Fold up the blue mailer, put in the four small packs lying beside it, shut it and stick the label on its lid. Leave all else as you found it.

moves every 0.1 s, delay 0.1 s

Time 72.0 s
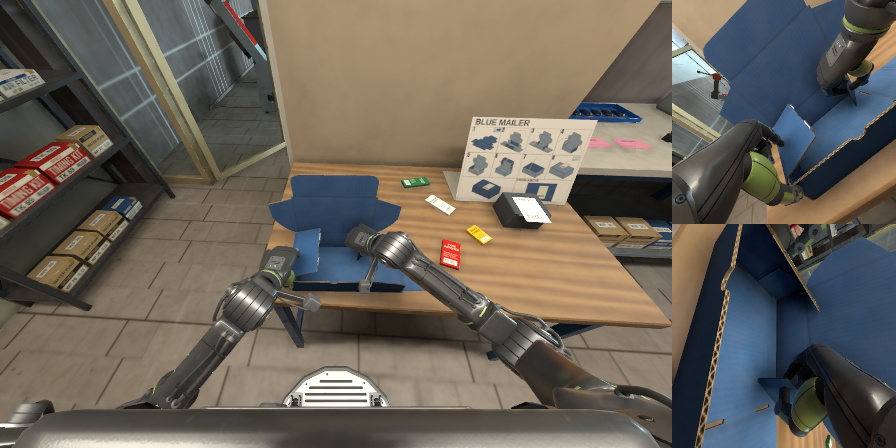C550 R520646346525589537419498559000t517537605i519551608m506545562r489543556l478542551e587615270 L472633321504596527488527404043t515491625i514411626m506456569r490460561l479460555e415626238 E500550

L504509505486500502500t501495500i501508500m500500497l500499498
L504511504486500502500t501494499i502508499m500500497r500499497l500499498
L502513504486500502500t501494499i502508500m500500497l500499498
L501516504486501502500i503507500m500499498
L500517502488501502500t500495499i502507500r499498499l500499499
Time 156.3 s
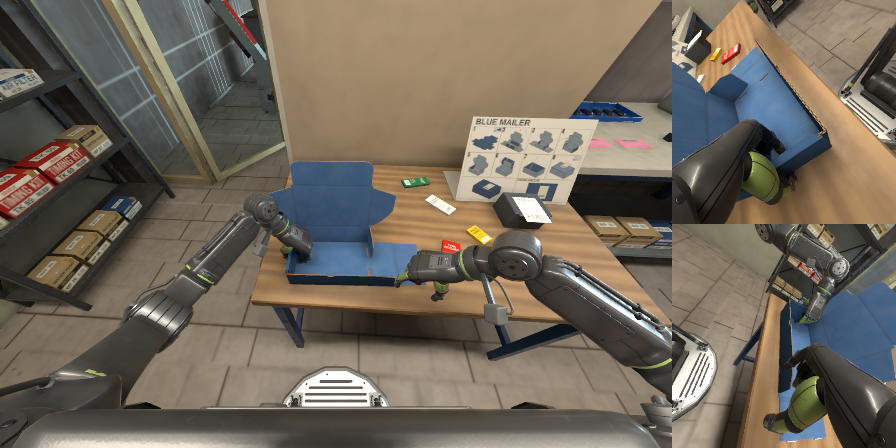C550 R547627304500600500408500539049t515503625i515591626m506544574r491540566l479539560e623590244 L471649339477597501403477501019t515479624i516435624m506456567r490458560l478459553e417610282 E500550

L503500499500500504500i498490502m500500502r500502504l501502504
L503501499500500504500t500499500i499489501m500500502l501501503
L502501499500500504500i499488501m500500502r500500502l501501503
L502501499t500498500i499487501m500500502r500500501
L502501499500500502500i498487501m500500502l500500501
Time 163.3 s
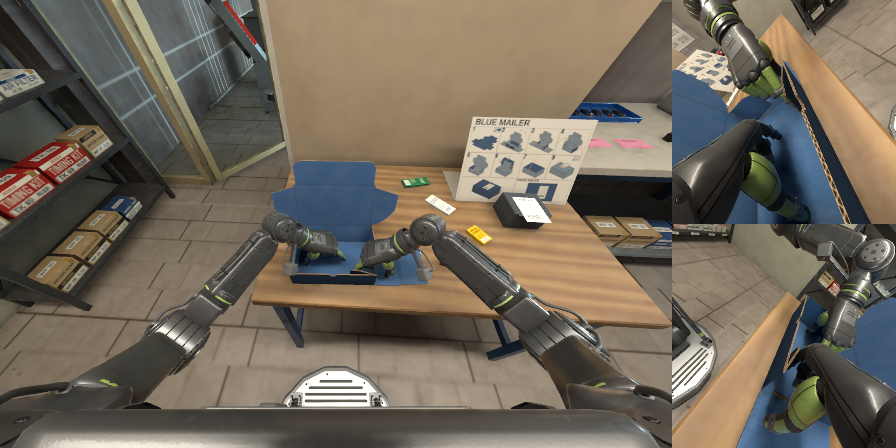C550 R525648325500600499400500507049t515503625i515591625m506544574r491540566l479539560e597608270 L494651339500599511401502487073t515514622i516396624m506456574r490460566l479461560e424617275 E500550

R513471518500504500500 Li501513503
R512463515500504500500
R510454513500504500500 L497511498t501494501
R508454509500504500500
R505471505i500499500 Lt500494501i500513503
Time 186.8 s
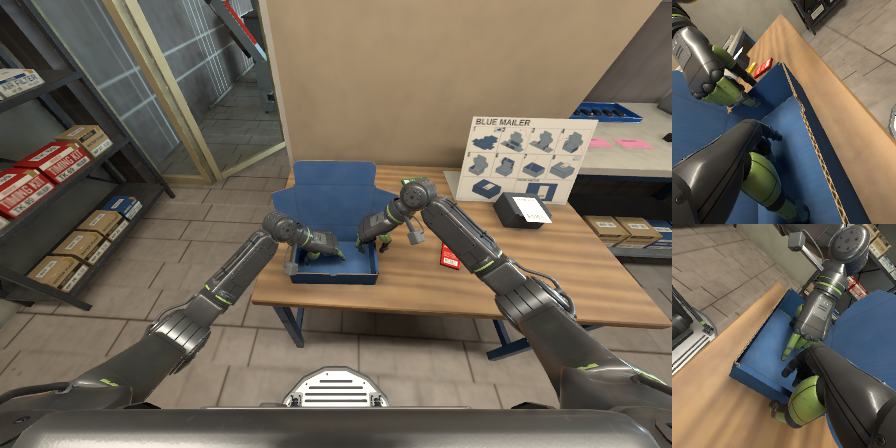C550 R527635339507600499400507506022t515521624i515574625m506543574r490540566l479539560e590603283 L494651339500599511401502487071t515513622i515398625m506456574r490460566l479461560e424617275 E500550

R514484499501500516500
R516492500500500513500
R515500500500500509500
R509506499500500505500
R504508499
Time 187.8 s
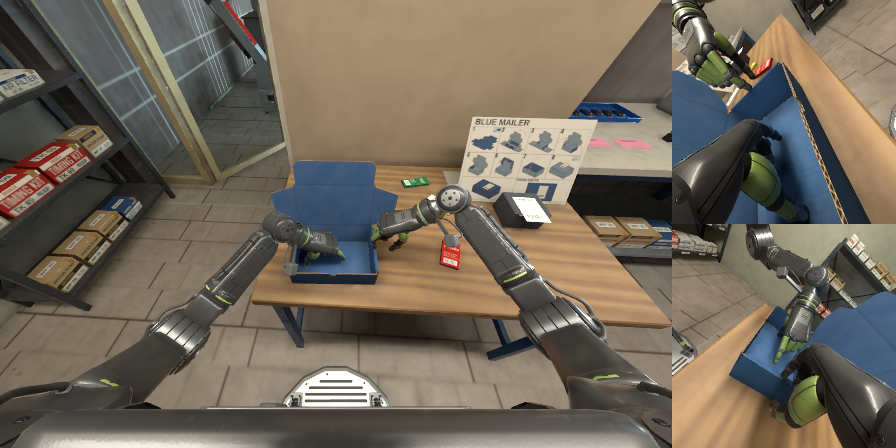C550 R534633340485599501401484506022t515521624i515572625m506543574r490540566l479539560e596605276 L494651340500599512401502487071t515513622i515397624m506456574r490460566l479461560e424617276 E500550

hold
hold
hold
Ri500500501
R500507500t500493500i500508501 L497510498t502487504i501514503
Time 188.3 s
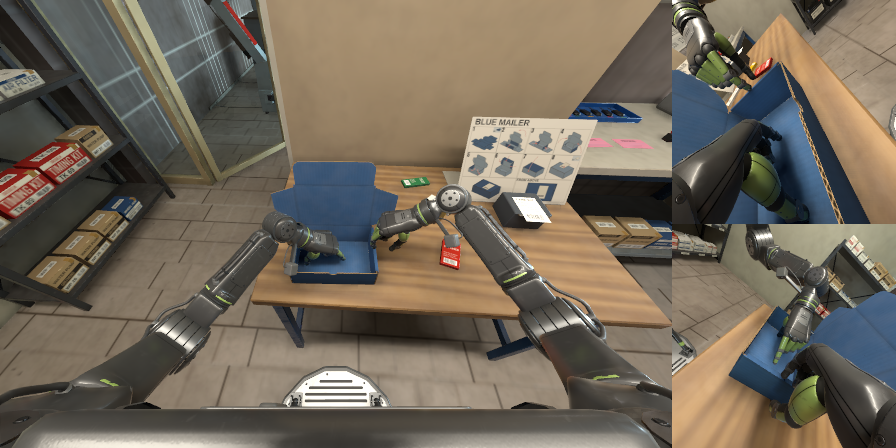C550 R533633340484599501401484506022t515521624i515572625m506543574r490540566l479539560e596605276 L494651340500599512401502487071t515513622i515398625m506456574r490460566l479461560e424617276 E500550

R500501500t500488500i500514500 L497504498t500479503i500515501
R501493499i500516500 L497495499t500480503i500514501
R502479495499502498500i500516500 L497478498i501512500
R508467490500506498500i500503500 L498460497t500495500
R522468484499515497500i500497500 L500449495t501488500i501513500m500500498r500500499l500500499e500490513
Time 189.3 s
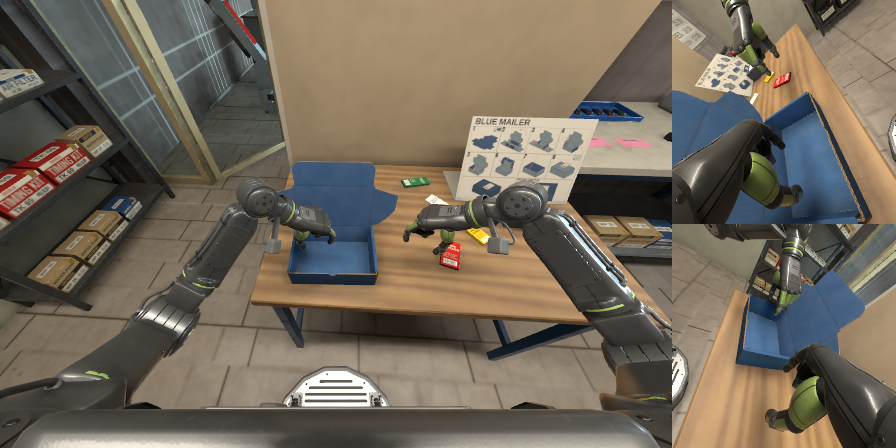C550 R558615327494600502418494556040t515509624i515585625m506543574r490540566l479539560e618593254 L483621334499600509403501476040t515491624i515416625m506456574r490460567l479461560e416611279 E500550

R544482482497529496500e527468461 L442486486498480499500r500500499e466500472
R541483483498527496500e521469465 L441487486498480499500e467499470
R525489489499516497500 L442487486497481499500e467495470
L441487487497480499500e468492469
R500499500499501499500 L441487487498480499500e470491468
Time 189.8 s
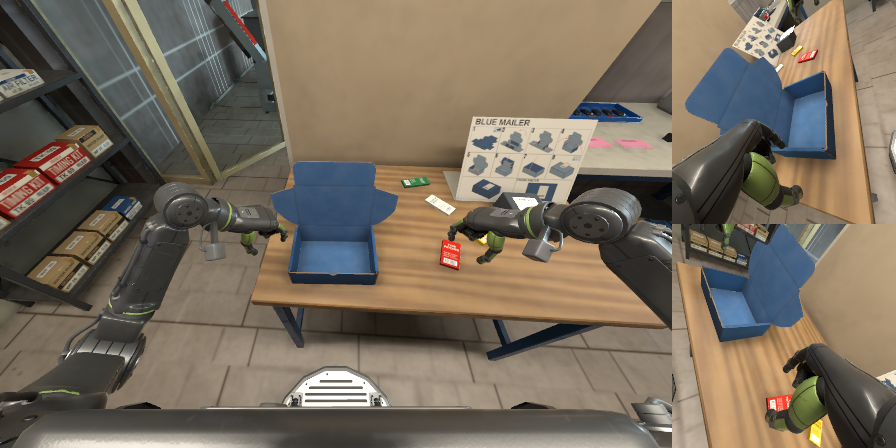C550 R575608321499600501443499582040t515509624i515584625m506543574r490540566l479539560e628580240 L452614328499600505419502442040t515491624i515416626m506456574r490460566l478461560e397610263 E500550

L442487487498480499500e473490468
L441486486497480499500e476489468
R500499499 L445486487497482499500e482490472
L466492491499489499500e490494483
Le497498495
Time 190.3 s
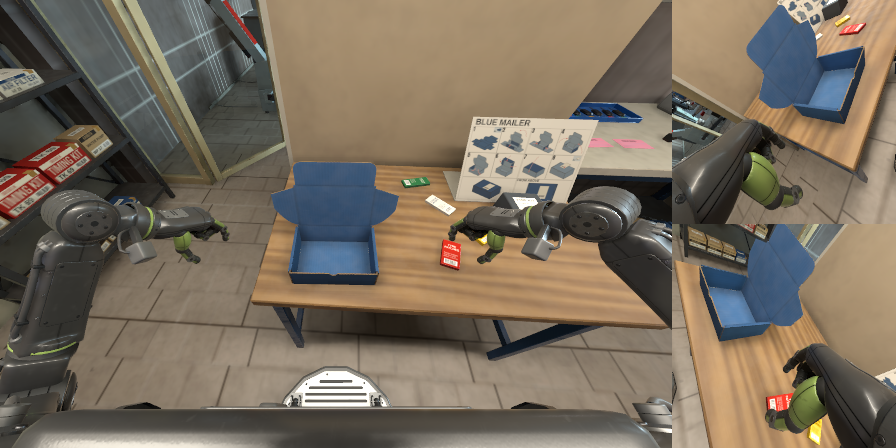C550 R575608321500600500443500582040t515509624i515584625m506543574r490540566l479539560e628580241 L425608322501600501442501419040t515491624i515416626m506456574r490460566l478461560e387605248 E500550

L499500500
L500499501499500501500
hold
hold
hold
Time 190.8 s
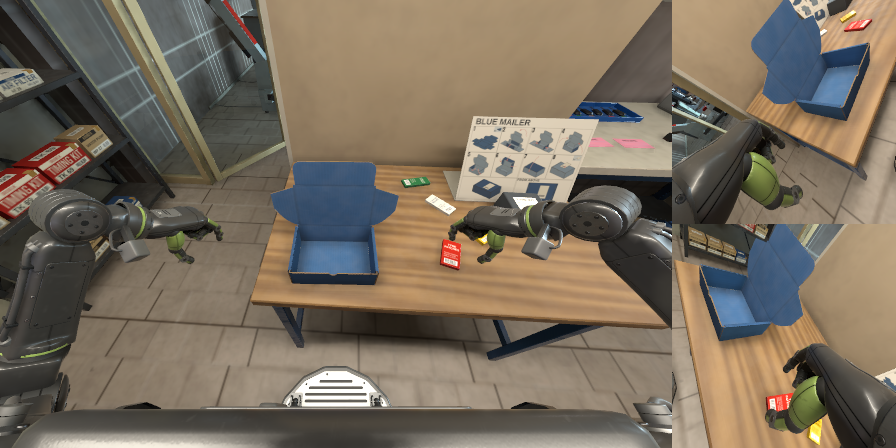C550 R575608321500600500443500582040t515509624i515584625m506543574r490540566l479539560e628580241 L425608322500600500442500419040t515491624i515416626m506456574r490460566l478461560e386605248 E500550

hold
R500499498 L500499498
hold
R500498498 L499499498
hold
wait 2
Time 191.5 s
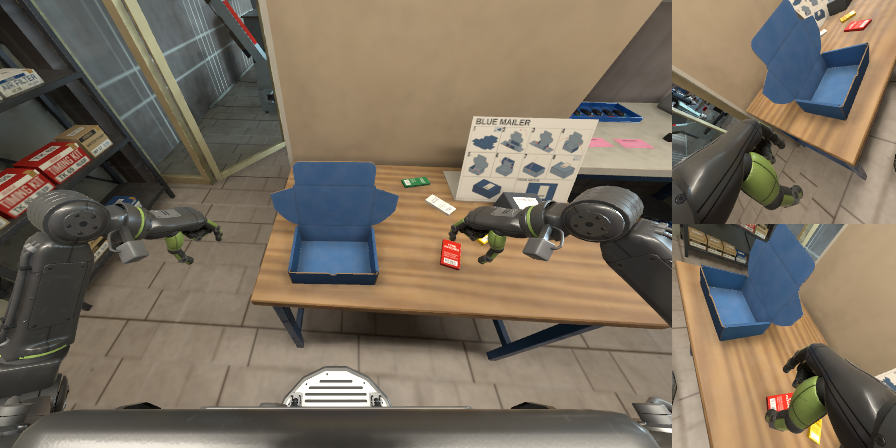C550 R575608321500600500443500582040t515509624i515584625m506543574r490540566l479539560e628580240 L425608321500600500442500419040t515491624i515416626m506456574r490460566l478461560e386605247 E500550

Ri500501500
Rt500495501i501506501m499501511r500499505l501500501
Rt500487501i503513501m498512533r499501524l502497513
Rt500482499i505518499m498541547r497527550l499509538
Rt500484498i505512499m498555539r497560549l493540547
Ri503508498m500545518r499559530l491562531
Rm500528503r500536508l494552507
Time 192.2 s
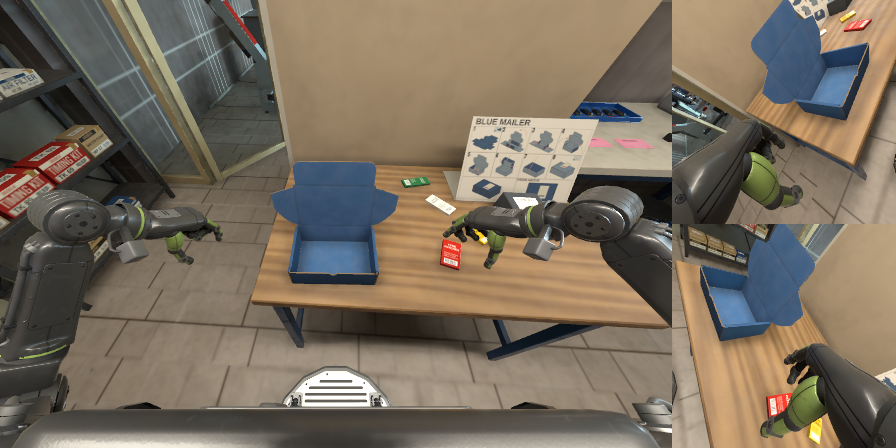C550 R575608321500600500443500582090t515490624i520603625m504587626r487577622l475559606e628580240 L425608321500600500442500419040t515491624i515416626m506456574r490460566l478461560e386605247 E500550

Rm500513499r501515499l499527495
Rr500509498l500512495
R507506507500494500500t500511502i500488501m500489500r500493498l501495503
R519519521500484500500m500488500r500490499l501493503
R528528532500477501500t500513501i500488500m500489500r500489500l501492504
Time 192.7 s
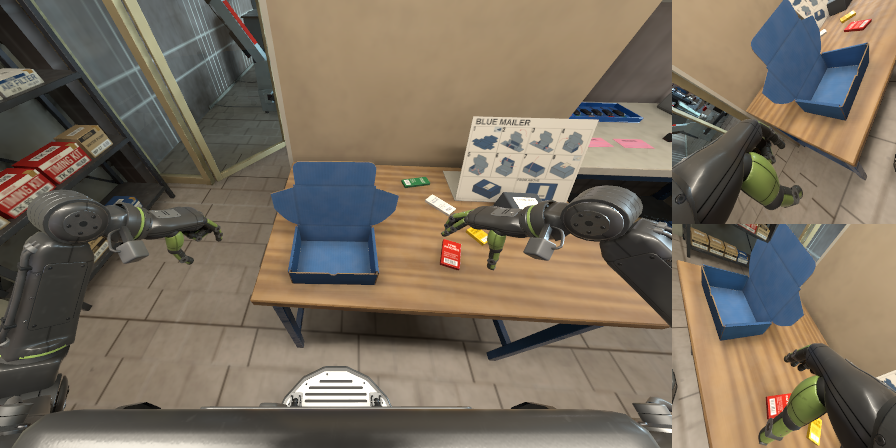C550 R578610324500600500438501578090t515493624i521598626m504600626r488598622l472598606e627582243 L425608321500600500442500419040t515491624i515416626m506456574r490460566l478461560e386605248 E500550

R531531536500475501500t500503500i500502499m500502499r500498500l500499501
R530531536500474500500t500509500i500499500m500499500r500498500l500499501
R529529534501475499500t500499500
R523522526501480499500t500507500i500493500m500496500
R511511512501490499500t500498500i500501500m500500499
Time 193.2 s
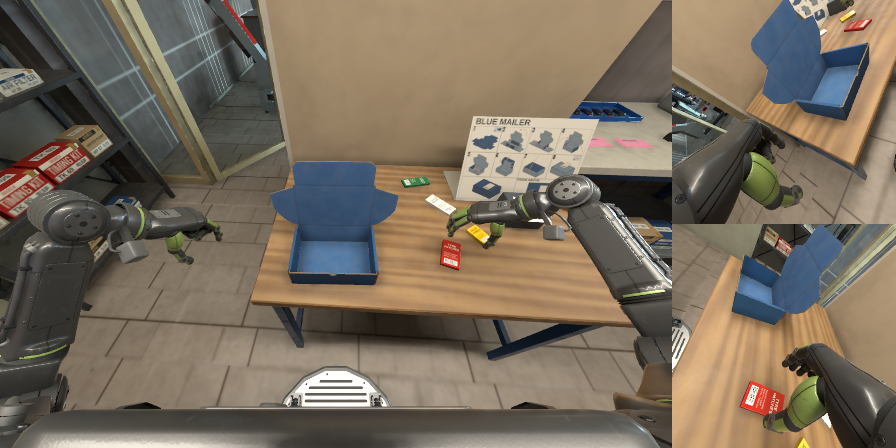C550 R593627342499600499409500542074t515503625i521591626m504594625r488592621l473592608e617590264 L425608321500600500442500419040t515491624i515416626m506456574r490460566l478461560e386605247 E500550

R503502502t500508500i500498500m500498500
Rt500498499i500501500m500498500
R501498498500500500500t500504500i500496500
Rt500496499i500501499
Ri500501500m500499500
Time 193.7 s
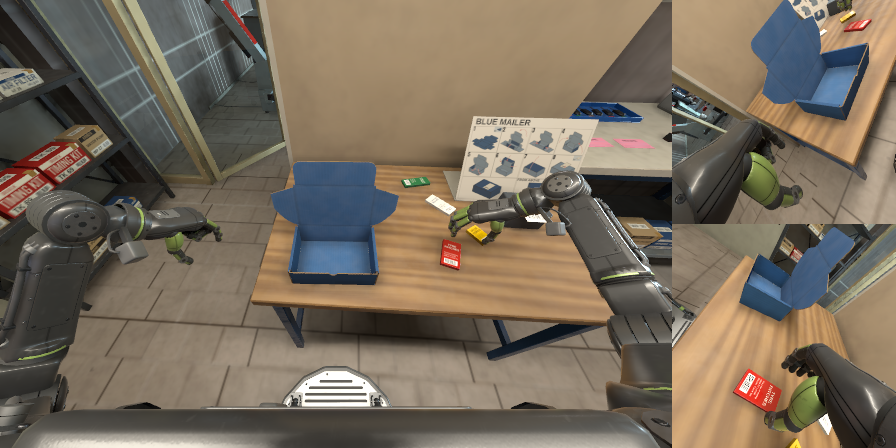C550 R595628344500600500407500537068t515506625i521588626m504591625r488591621l473593608e616590265 L425608321500600500442500419040t515491624i515416626m506456574r490460566l478461560e386605247 E500550

Rt500497500
R499501499
R498516500
R497533501
R496537501500501500500
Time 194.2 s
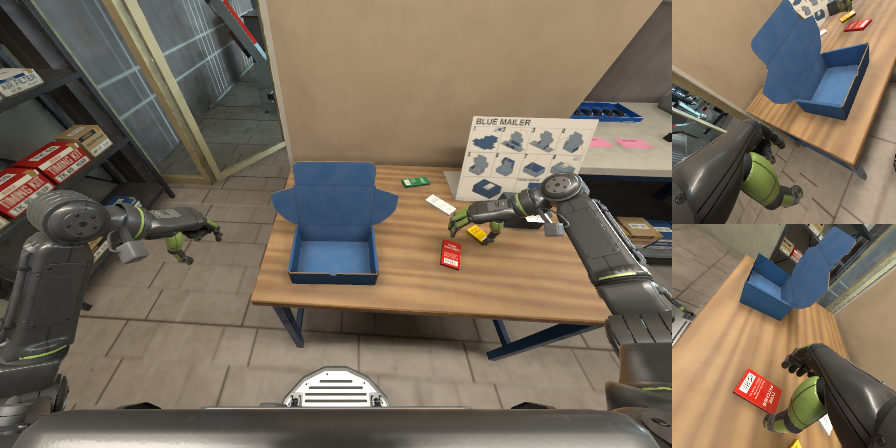C550 R595633345500600499407500538072t515503625i521590626m504590625r488591621l473593608e615593265 L425608321500600500442500419040t515491624i515416626m506456574r490460566l478461560e386605247 E500550

R497531501
R498526501
R498522501
R497519500
R498515499
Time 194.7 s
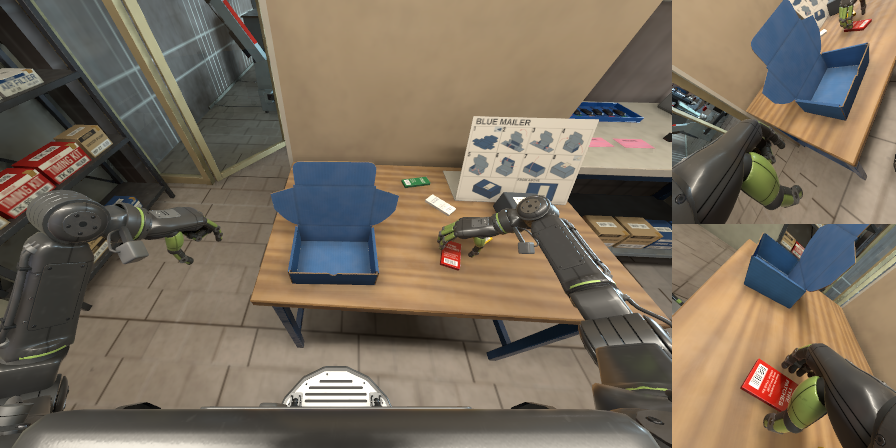C550 R593649346499600499408500538072t515504625i521590626m504590625r488591621l473593608e610597266 L425608321500600500442500419040t515491624i515416626m506456574r490460566l478461560e386605247 E500550

R498509499
hold
hold
Rm500501501
Rt500504500i500496500m500495501r500495500l500494501
R500500499t500511500i500489500m500488501r500488500l500486501
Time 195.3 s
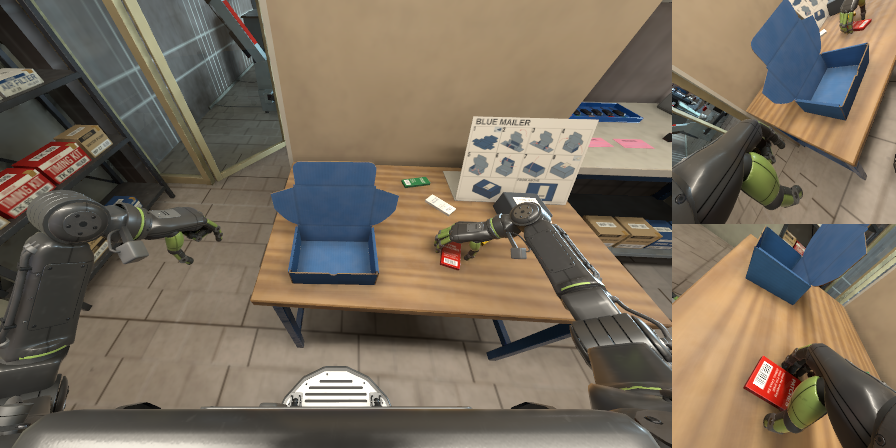C550 R593652346499600500408499538071t515504625i521590626m504589625r488591621l473592608e610598266 L425608321500600500442500419040t515491624i515416626m506456574r490460566l478461560e386605247 E500550

R501498499r500488500
Rt500510500i500490500m500489500r500494500l500495500
R501498498t500503500i500499500m500500499r500496500l500499500
Rt501511499i500497499m500500499
R500499499t501519497i500493499m500498499
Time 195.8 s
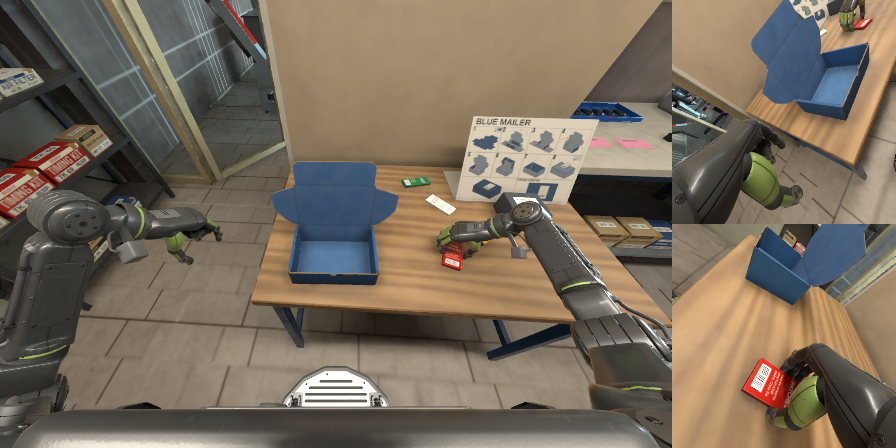C550 R593652346500600500408500538054t515512625i521580626m504580625r488579622l473580609e610598266 L425608321500600500442500419040t515491624i515416626m506456574r490460566l478461560e386605247 E500550

Rt501519497i500491499m500496499
Rt500520497i500487499m500492499r500497500l500497500
Rl500496500
R500497499
R501487499
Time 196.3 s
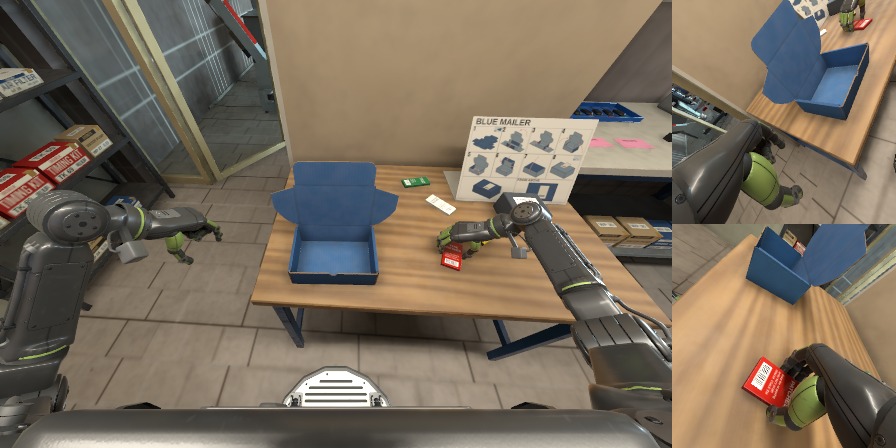C550 R593652346500600500408500538051t516514625i521580626m504580625r488579622l473576609e610598266 L425608321500600500442500419040t515491624i515416626m506456574r490460566l478461560e386605247 E500550

R502475498t499521496r500497499
R500468497500501500500
R495467496500503500500
R482469493500508500500
R469473489500512500500
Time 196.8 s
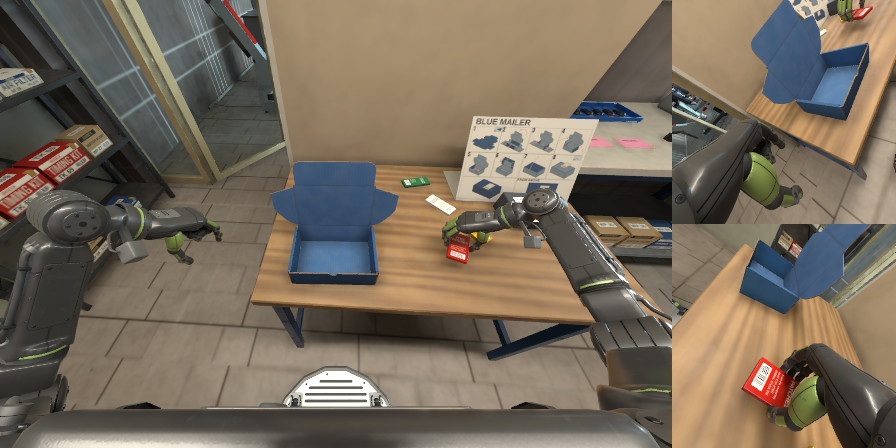C550 R590637344500600500410500544051t515514624i521579626m504580625r488579621l473575609e615594262 L425608321500600500442500419040t515491624i515416626m506456574r490460566l478461560e386605247 E500550

R458475487500516500500
R452474486500519500500
R448474485500520500500
R447475486500520500500
R446481488500520501500
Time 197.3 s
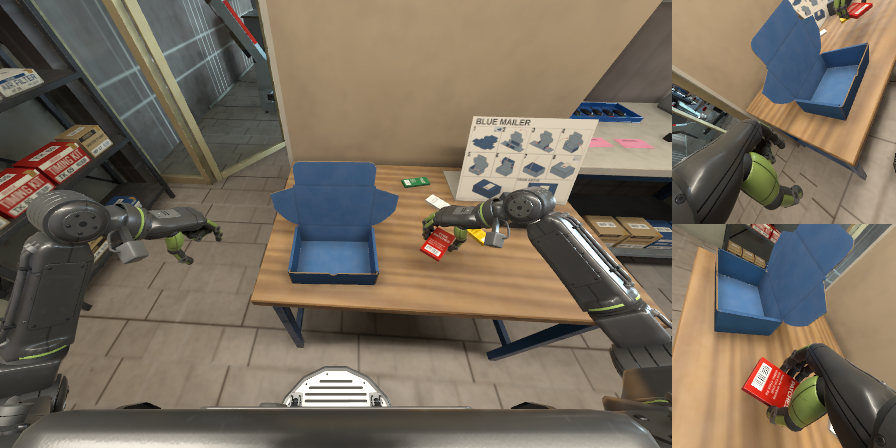C550 R565624337501600500430501571051t515514624i521579626m504580625r488579621l473575609e616596258 L425608321500600500442500419040t515491624i515416626m506456574r490460566l478461560e386605247 E500550

R446486491500520501500
R445492495500520501500
R443497498500520500500
R442501501500520500500
R442503503501520500500
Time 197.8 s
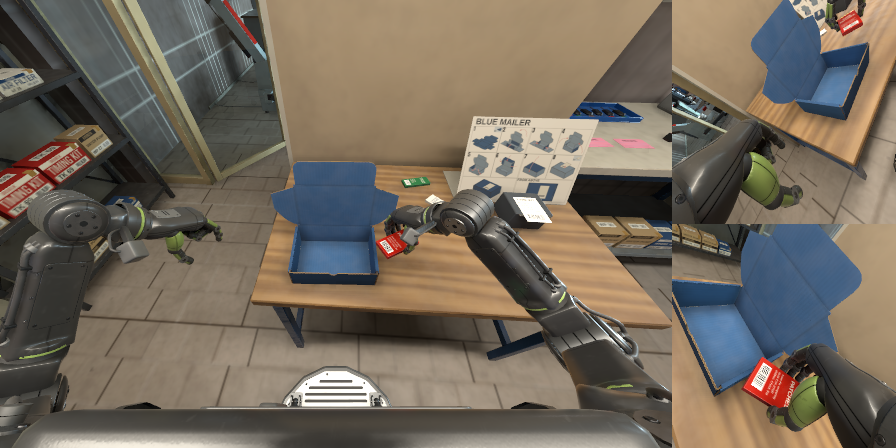C550 R534620335500600499461501592051t515514624i521579626m504580625r488579621l473575609e598607271 L425608321500600500442500419040t515491624i515416626m506456574r490460566l478461560e386605247 E500550

R442505503501520500500
R442506502501520500500
R446507502500519500500
R452510503500517500500e452500517
R466520504501512500500e471498509
